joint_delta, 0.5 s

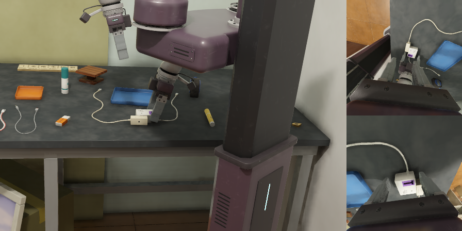R joints -24 49 63 84 -13 -31 -15, 290 -57 27, 17 21 -96, -77 63 0, 78. L joints -20 18 55 79 16 44 -121, 342 42 229, -30 -9 -95, 76 -63 -18, 44. Torso joints 878. Base. Camera -712 1005 630, 60 -70 -38, -73 -68 9

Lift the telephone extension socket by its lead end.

R498519497483500501502460 L500501499499500501500500 B500500500
